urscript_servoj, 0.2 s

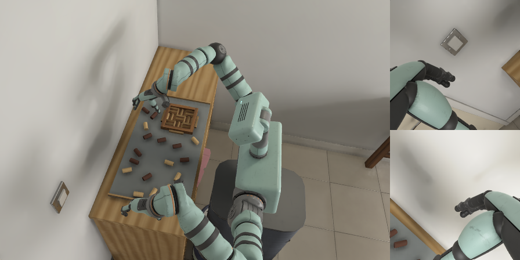R joints 133 61 -87 98 123 -98 96, 521 -101 395, -1 -1 -100, 100 0 -1, 81, tips 13 -10 103, 18 89 104, 3 90 105. L joints 29 125 18 103 147 -98 59, 404 354 455, 0 0 -100, -100 0 0, 81, tips 13 10 103, 18 -89 104, 3 -90 105. Torso joints 205. Base. Camera 242 696 1367, 6 -60 -80, -98 -18 7
servoj([2.3291, 1.0650, -1.5157, 1.7190, 2.1532, -1.7060, 1.6782]) # right
rq_move(0) # right
set_thumb([0.013, -0.010, 0.103]) # right
set_index([0.018, 0.089, 0.104]) # right
set_middle([0.003, 0.090, 0.105]) # right
servoj([0.5118, 2.1757, 0.3201, 1.7937, 2.5625, -1.7100, 1.0280]) # left
rq_move(0) # left
set_thumb([0.013, 0.010, 0.103]) # left
set_index([0.018, -0.089, 0.104]) # left
set_middle([0.003, -0.090, 0.105]) # left
set_torso([0.205])
set_base([0.000, 0.000, 0.0000])

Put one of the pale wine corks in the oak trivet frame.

servoj([2.3024, 1.1140, -1.4998, 1.7901, 2.1407, -1.6769, 1.6490]) # right
rq_move(26) # right
set_thumb([0.013, -0.001, 0.104]) # right
set_index([0.018, 0.080, 0.105]) # right
set_middle([0.003, 0.080, 0.105]) # right
servoj([0.5113, 2.1769, 0.3207, 1.7940, 2.5630, -1.7095, 1.0283]) # left
set_base([0.000, 0.000, 0.0002])
